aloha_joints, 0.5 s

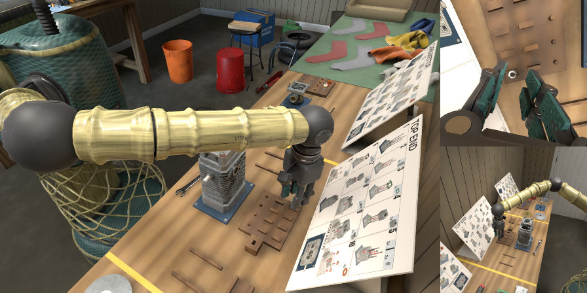R joints 115 30 57 77 -64 -77 -7, 889 -189 69, -1 0 -100, -71 70 1, 31. Torso joints 465. Base. Camera 877 -678 655, -27 70 -66, 94 33 -4
[2.010, 0.523, 1.000, 1.351, -1.111, -1.351, -0.126, 0.28, 0.465, 0.000, 0.000, 0.000]

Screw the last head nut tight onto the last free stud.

[2.008, 0.522, 0.998, 1.354, -1.118, -1.343, -0.140, 0.28, 0.465, 0.000, 0.000, 0.000]
